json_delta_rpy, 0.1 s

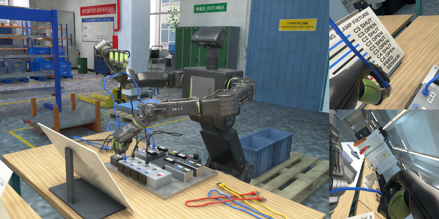R 615 1 476, 32 57 -76, -3 81 59, 0, tips 18 36 107, 19 52 109, 7 45 63, -10 43 56, -22 42 51. L 613 2 151, -10 -22 -97, -90 43 -1, 5, tips 15 -38 123, 24 -61 125, 6 -56 124, -10 -40 63, -21 -40 56. Base. Camera 1321 975 612, -68 -70 -23, -72 69 3

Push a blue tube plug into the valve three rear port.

{"left": {"grip": 0.00}}
